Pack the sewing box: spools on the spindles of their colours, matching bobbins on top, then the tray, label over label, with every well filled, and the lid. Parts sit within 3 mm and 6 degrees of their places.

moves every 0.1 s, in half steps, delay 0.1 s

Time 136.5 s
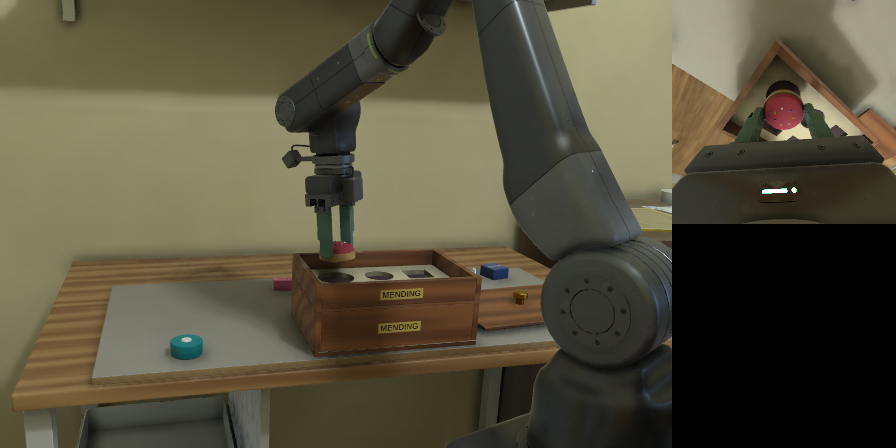C513 R500575507508600495549500587058e535463445

hold
R501510498
R501524498502500501500
R501532498
R501532498
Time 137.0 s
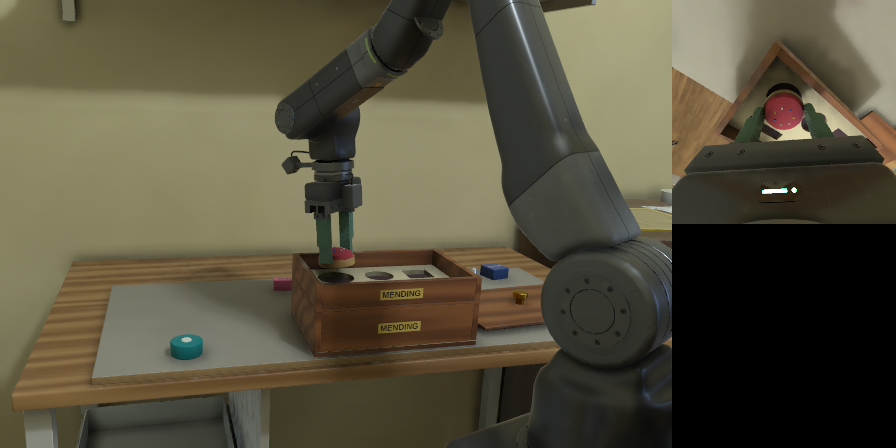C513 R500579507508600496549500587058e534464446

R501528498
R501520498502500501500
R501514498506500509500
R503512500508500516500
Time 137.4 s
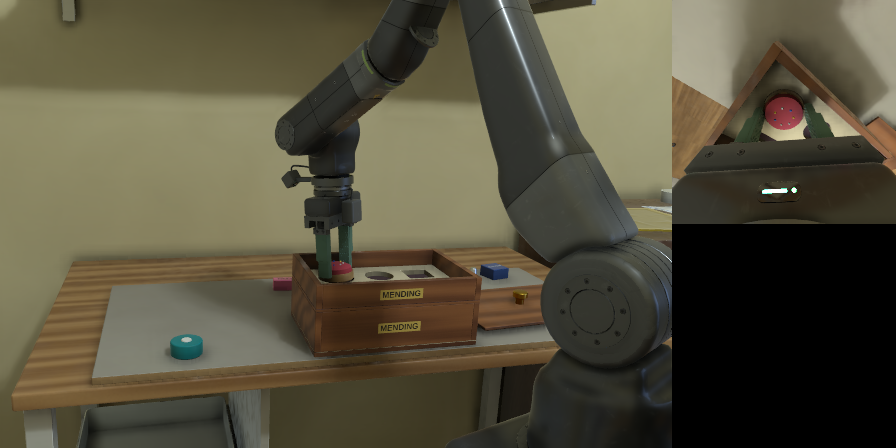C513 R500584507507600497549500587058e532466448

R504506498506500512500
hold
hold
hold
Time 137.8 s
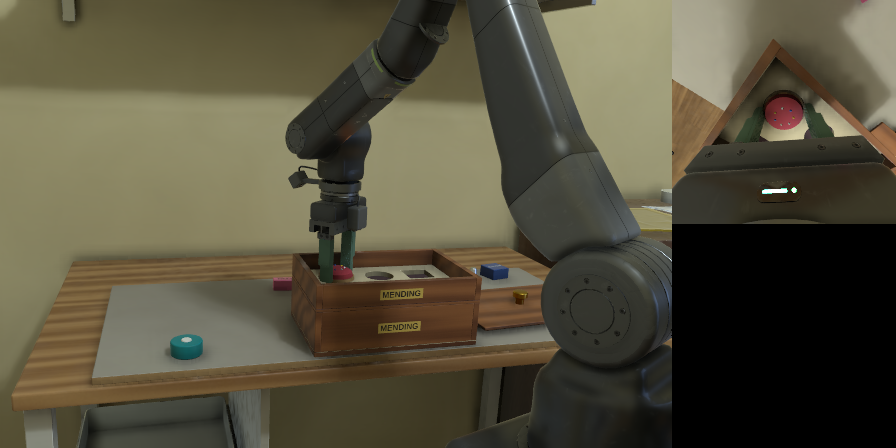C513 R500586507500600500549500587058e534464447

R501500498502500501512
hold
hold
hold
